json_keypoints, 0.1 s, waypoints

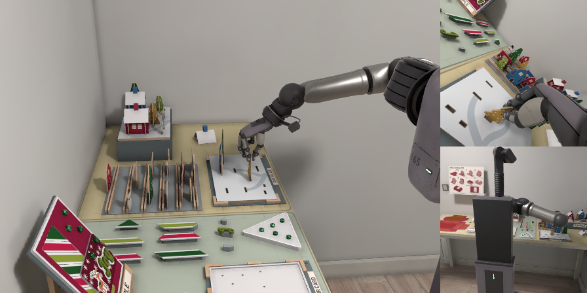R 349 -425 78, 5 1 -100, 100 -8 5, 0, tips 12 32 104, 20 42 105, 5 43 105, -9 36 47. Base. Camera 550 622 614, -10 -90 -43, -99 11 1
{"arm": {"points": [342.8, -426.3, 198.0, 339.0, -424.4, 77.7, 358.9, -426.0, 78.7], "thumb": [11.9, 31.8, 104.3], "index": [20.2, 41.5, 105.4], "middle": [4.6, 43.5, 105.5], "ring": [-8.5, 36.0, 47.1]}, "base": [0.0, 0.0, 0.000]}

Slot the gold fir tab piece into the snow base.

{"arm": {"points": [343.2, -425.7, 197.1, 339.0, -423.4, 76.7, 358.8, -425.8, 77.7], "thumb": [14.0, 44.8, 99.8], "index": [18.9, 38.7, 104.2], "middle": [4.4, 38.2, 103.0], "ring": [-8.5, 36.0, 47.0]}, "base": [0.5, -0.2, 0.000]}
